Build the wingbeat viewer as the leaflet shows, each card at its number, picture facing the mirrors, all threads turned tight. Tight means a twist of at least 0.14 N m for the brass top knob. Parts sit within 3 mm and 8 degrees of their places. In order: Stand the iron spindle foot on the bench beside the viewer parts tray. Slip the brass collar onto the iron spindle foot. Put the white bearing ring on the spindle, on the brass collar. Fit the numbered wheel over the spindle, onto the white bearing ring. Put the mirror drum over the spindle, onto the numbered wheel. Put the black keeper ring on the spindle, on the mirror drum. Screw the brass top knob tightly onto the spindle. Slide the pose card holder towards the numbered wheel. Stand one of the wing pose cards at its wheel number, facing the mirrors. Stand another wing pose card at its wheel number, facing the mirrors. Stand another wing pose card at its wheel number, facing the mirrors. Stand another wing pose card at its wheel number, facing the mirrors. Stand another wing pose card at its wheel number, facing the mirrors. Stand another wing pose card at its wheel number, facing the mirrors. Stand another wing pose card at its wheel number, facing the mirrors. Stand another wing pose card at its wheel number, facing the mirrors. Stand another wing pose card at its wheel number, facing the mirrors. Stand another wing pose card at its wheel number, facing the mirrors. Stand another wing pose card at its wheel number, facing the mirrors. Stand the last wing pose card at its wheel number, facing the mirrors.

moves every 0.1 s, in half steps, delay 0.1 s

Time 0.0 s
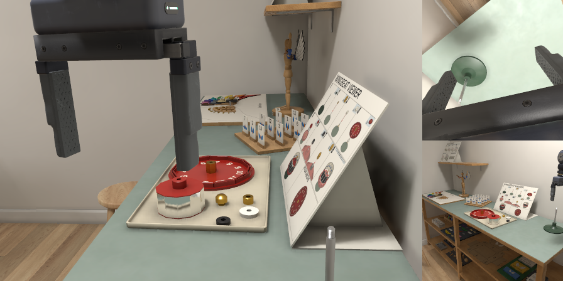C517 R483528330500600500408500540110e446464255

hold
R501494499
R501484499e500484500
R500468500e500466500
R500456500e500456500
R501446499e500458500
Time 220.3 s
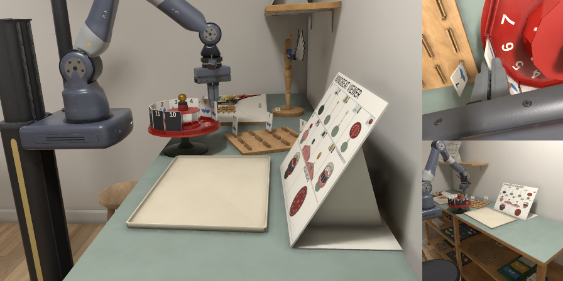C517 R500567576500600500406500465002e440449576

R498500501
hold
R499498498500502500512
hold
hold
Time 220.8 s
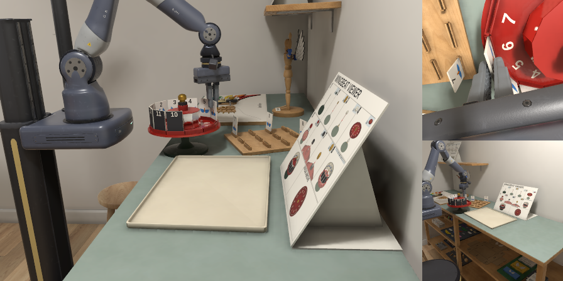C517 R500567577500600500407500463012e440449576

hold
hold
hold
R497480499
R497456499
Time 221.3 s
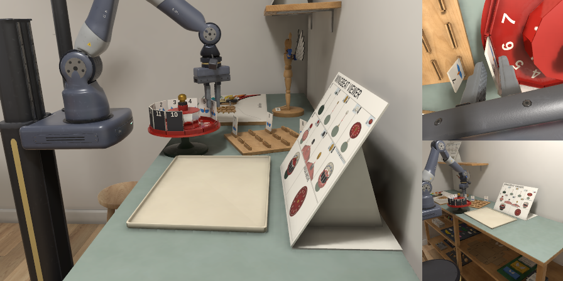C517 R500567577500600500407500463020e440449576

R498430501
R504422503
R520462519500504500500
R537514537500508500500
R544556546501508502500
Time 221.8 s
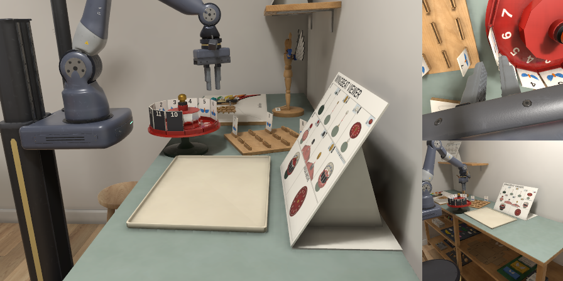C517 R503554580500600500406500465020e436447578

R544572546500508500500
R542574543502508499500
R539570540502508499500
R531554531500508500500
R519534521
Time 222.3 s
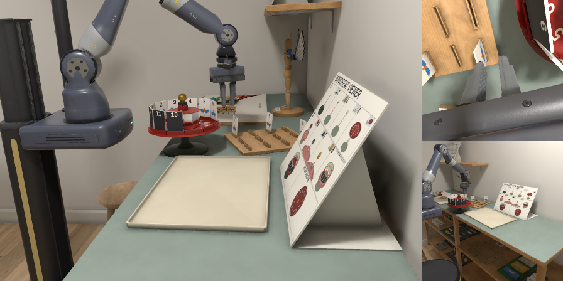C517 R514571591499600500404499471020e451457583

R508516509501502497500
hold
hold
hold
R502518503500504500500
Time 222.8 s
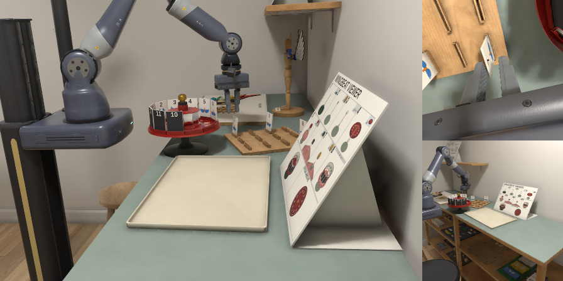C517 R517576594500600500404500474020e455460585

R504538507500506500500
R503546505500504500500
R500540500500502500500
R497524499
hold
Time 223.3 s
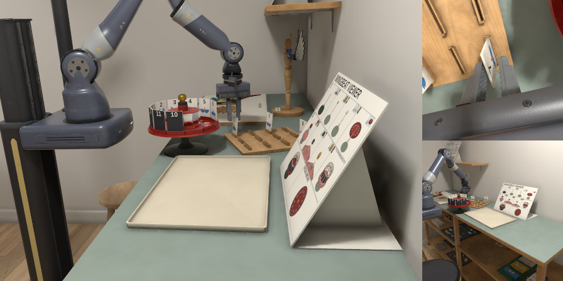C517 R518586595500600500403500477020e461465586

hold
R499498498500500500480
R499498498
hold
hold
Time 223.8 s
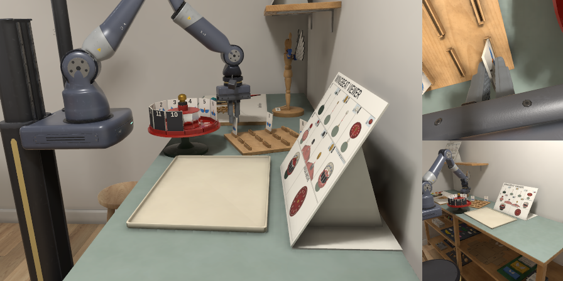C517 R518586595500600500403500477003e461466586

hold
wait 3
R497478499
R497454495
R495438475502508499500
R491432452500516500500
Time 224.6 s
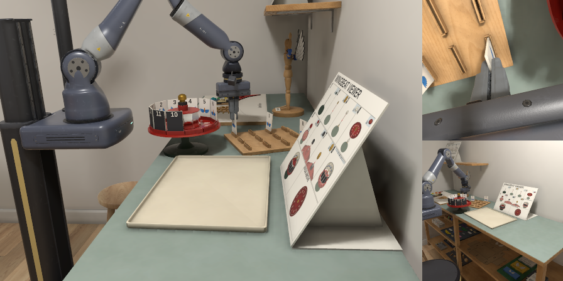C517 R518581595500600500403500477002e458463586

R488438426500524500500
R487448411500530500500
R486454402500532500500
R480458408500530500500
R460470421500526500500
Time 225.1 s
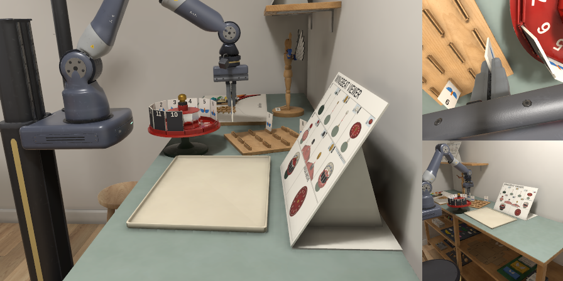C517 R515565573500600500400500502002e447453573

R443486443498520501500
R443500472498512501500
R455508493
R475506500
R491502500
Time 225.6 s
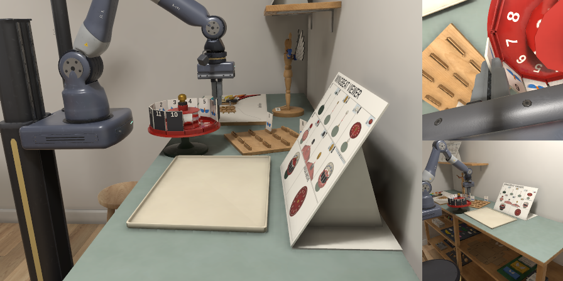C517 R502563563500600500401500515002e439449570

R498500501
hold
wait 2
R497500499
R495502498500502500500
R495504498
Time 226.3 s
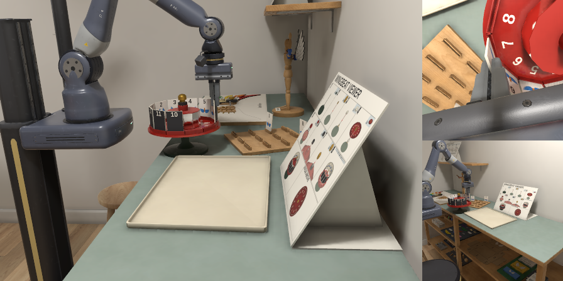C517 R502564563500600500401500515002e439449571

R496506497
R499510498
R500512500
R500510500
R497508499
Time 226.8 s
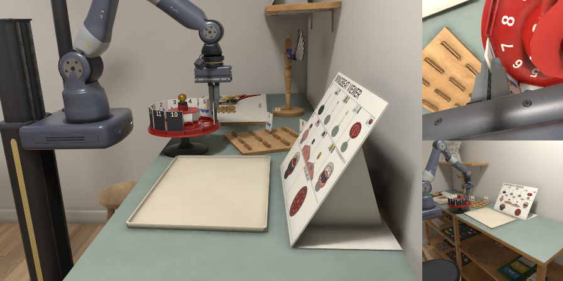C517 R502566563500600500401500516002e441450570

R497506499
hold
hold
hold
R499498507500492500500
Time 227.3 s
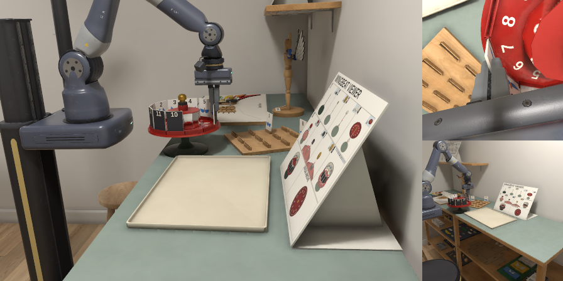C517 R502567563500600500401500516002e441450570

R501498513500484500500
R501500522500474500500
R501500530502468499500
R496500534502464499500
R494498533500462500500
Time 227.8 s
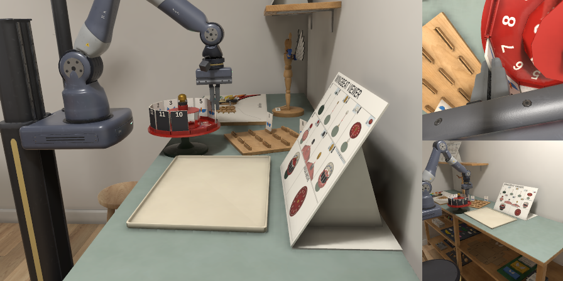C517 R502567568500600500400500498002e442450572

R494498533500462500500
R492498530500464500500
R492498523500472500500
R493498516500482500510
R497500506502490499507
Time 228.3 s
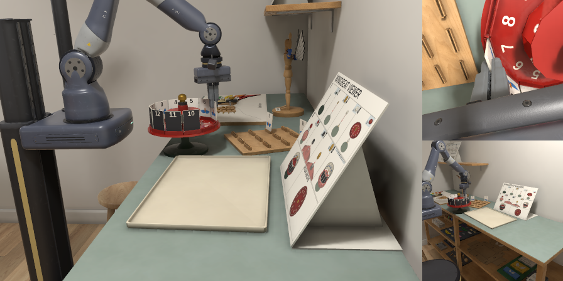C517 R500567576500600500406500466002e440449576

R498500501
R497498499500500500500
R497498499500502500512
hold
R499500498500500500500
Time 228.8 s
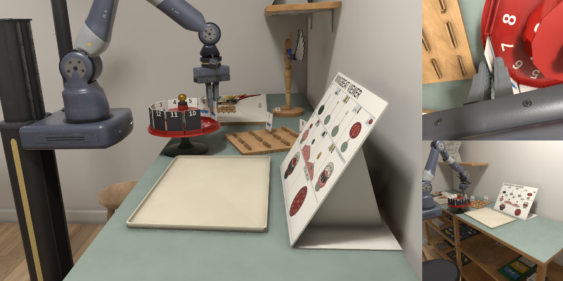C517 R500567577500600500407500462010e440449576

hold
hold
hold
hold
hold
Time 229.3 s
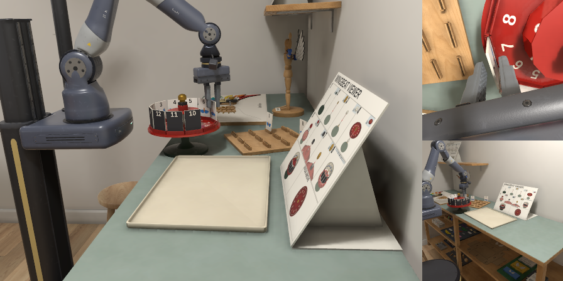C517 R500567577500600500408500462020e440449576

hold
hold
hold
hold
hold
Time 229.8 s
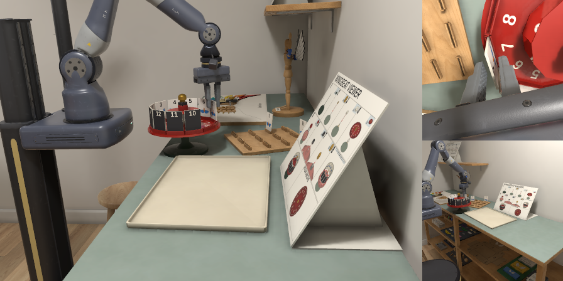C517 R500567577500600500407500462020e440449576

R499476498
R500448500
R504420500
R516408500
R541442500
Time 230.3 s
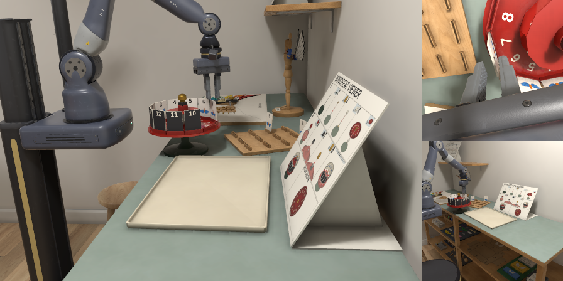C517 R501558577500600500407500462020e435446576

R562496500
R564550499
R552586498
R541602500
R534600499
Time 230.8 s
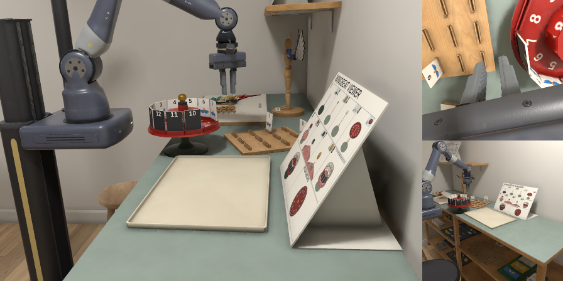C517 R514560577500600500408500462020e446452576

R525580500
R517554497
R506526499
hold
hold
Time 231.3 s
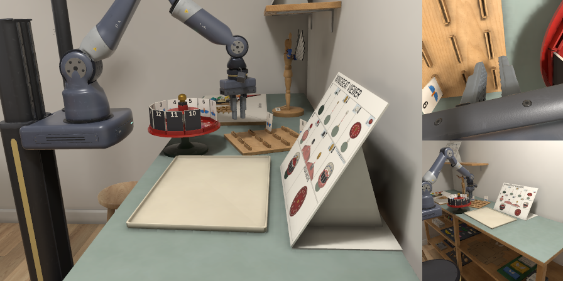C517 R521578577500600500407500462020e459463576

hold
B500501500
B500508500
B500518499
R499500503 B501523499
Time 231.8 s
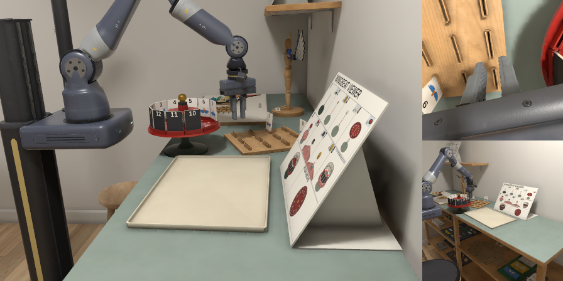C517 R521578579500600500407500462020e459463580

B501517499
hold
hold
hold
hold
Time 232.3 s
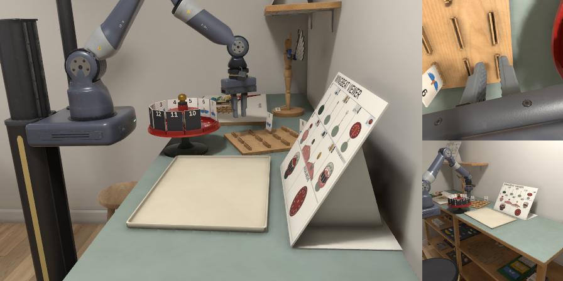C517 R522578584500600500407500462020e460463584

hold
hold
hold
R497478499
R501456497
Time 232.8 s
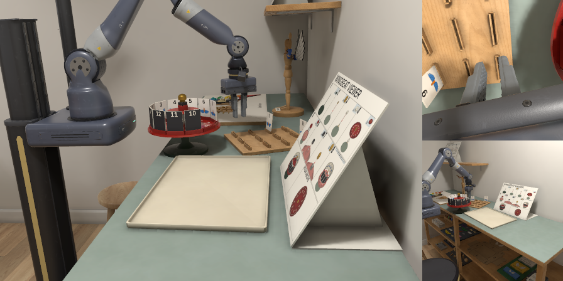C517 R522577584500600500407500462020e459462584

R517440493496502498500
R537440488491502496500
R565468481485504494500
R587504476480506493500
R599522472477506492500
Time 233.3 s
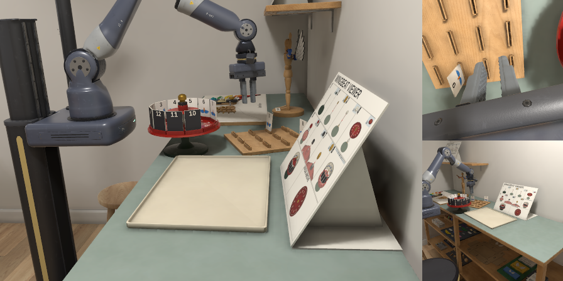C517 R533567581503600492406500465020e458461584

R599522472479506491500
R599522472479508491500
R596522471477508492500
R594520472477506492500
R589518475480504493500
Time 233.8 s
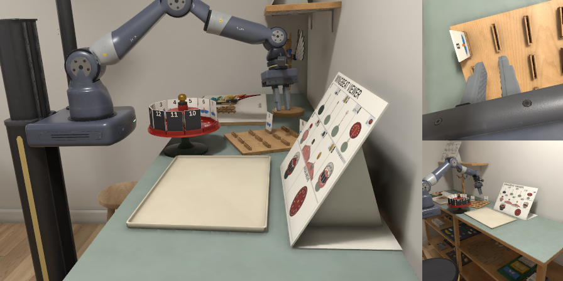C517 R563573573509595470404500471020e478488587

R569516479483504494500
R545512486488504495500
R521502493
hold
R499498498
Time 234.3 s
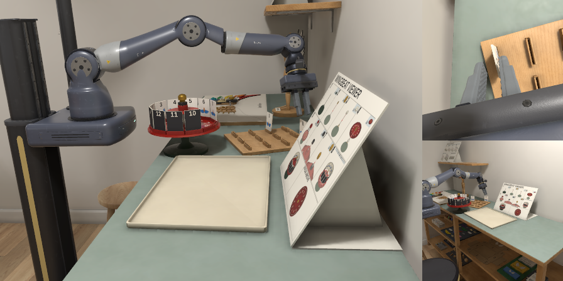C517 R574576570510592461403500474020e485506588

hold
R499502498
R495518491500502500500
R494536485500506500500
R496544489
R497540495
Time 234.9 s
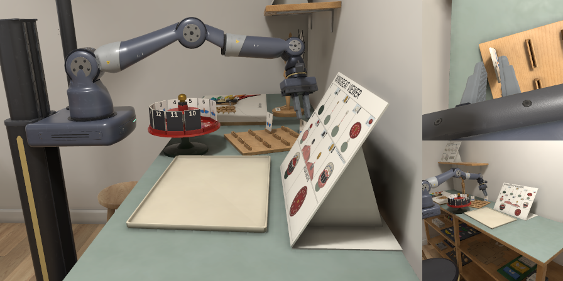C517 R574580569510592461403500476020e485508587

R497522499
R497506499
hold
R497498499500500500480
hold
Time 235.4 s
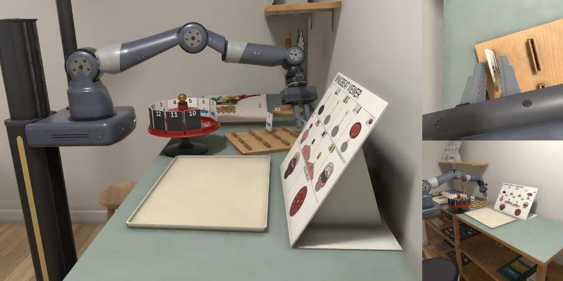C517 R574586568509591461403500476020e486511587

hold
hold
hold
hold
R499476498
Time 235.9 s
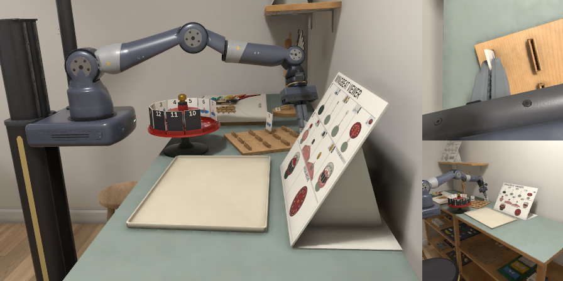C517 R574586568509591461403500476002e486511587

R494452497
R468438495499506498500
R435438491500512500500
R409448489500516500500
R394462487500520500500
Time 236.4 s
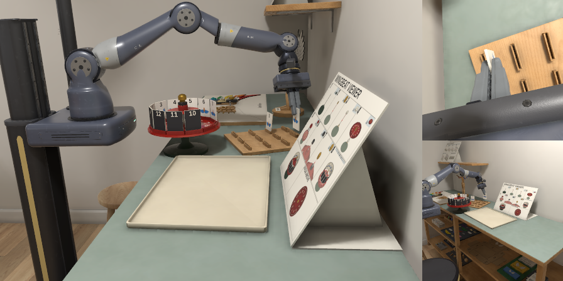C517 R565573567508591460402500482002e482495587

R388472485501520502500
R388472485501520502500
R388472485501522502500
R387470483501522502500
R385472484499522503500
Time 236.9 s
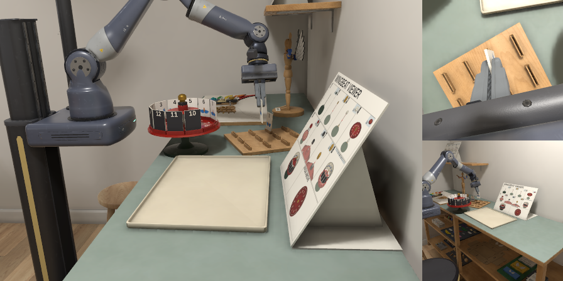C517 R532565563500592460400501503002e462465585

R387476488499520503500
R389488494501516502500
R396500499500512500500
R419508502
R446512505
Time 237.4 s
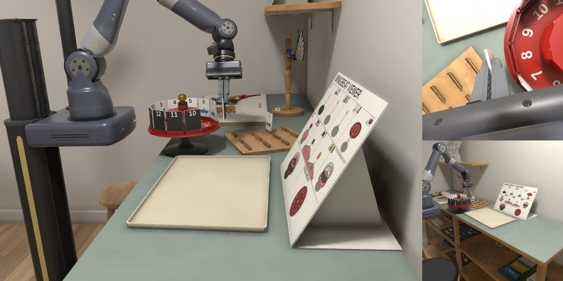C517 R507562562495591460401501515002e448453584

R474508503
hold
hold
hold
hold
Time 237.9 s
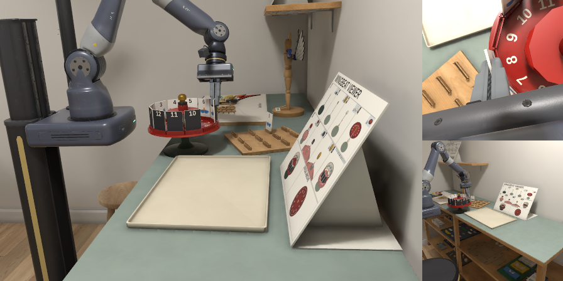C517 R502564562494591460401500515002e445451584

hold
R497500499
R495502498500502500500
R495504498
R497508499
R499510498
R499510498
R497510499
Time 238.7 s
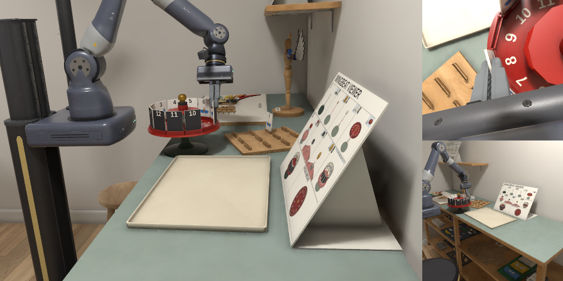C517 R501565562494591460401500516002e446452584

R497510499
hold
R498502501
hold
hold
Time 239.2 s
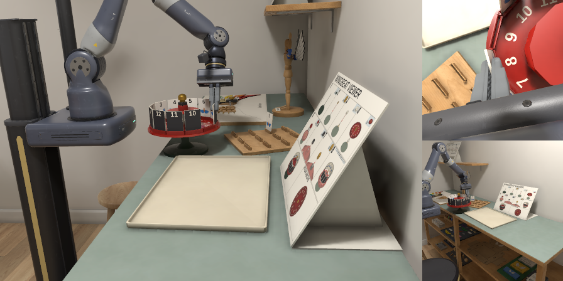C517 R501568562494591460401500516002e447453585

R498500505501494502500
R501498513501484502500
R501498522500474500500
R500500528500468500500
R498500533500462500500
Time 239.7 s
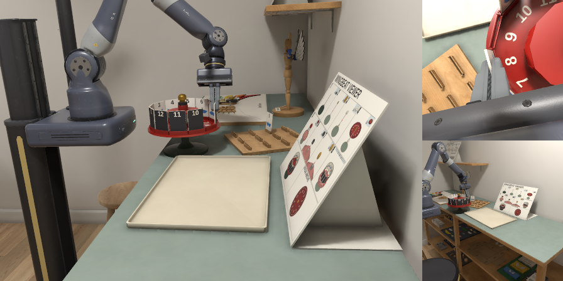C517 R502567565498591459400500505002e446452586

R496500534500462500500
R493498532502464499500
R492498530503466501500
R492500523501474502500
R494500515500482500510
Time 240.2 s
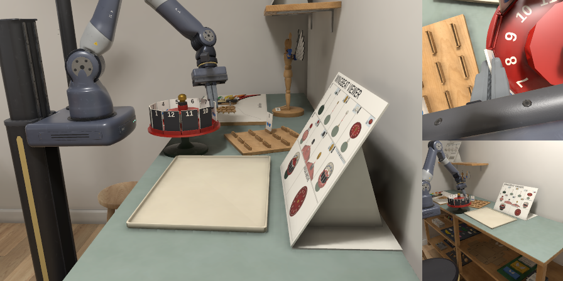C517 R501567574512591461404500471002e440449589

R497500506500490500507
hold
hold
R497498499500500500512
hold
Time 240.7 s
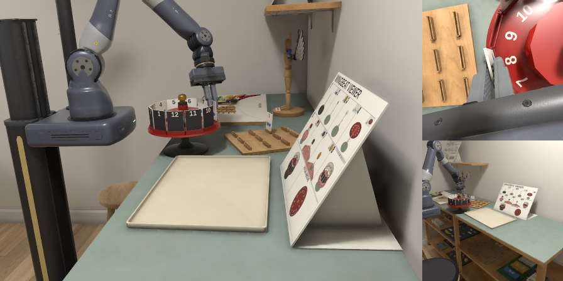C517 R500568576515591462407500462008e439448590

hold
hold
hold
hold
hold
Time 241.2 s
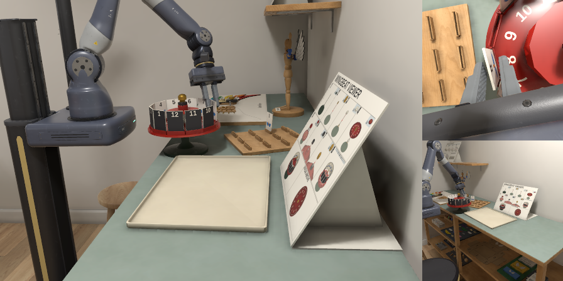C517 R500568576515591462407500462020e439448590

hold
hold
hold
hold
hold
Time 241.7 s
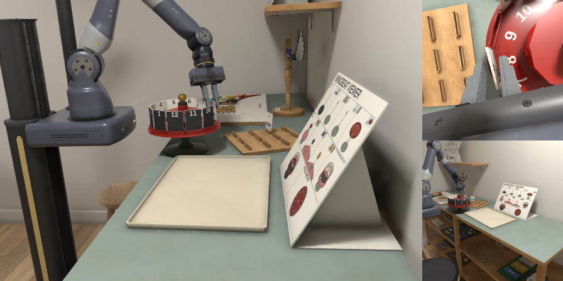C517 R500568576515591462407500462020e439448590

hold
R499478498
R499454498
R500428500
R506416503
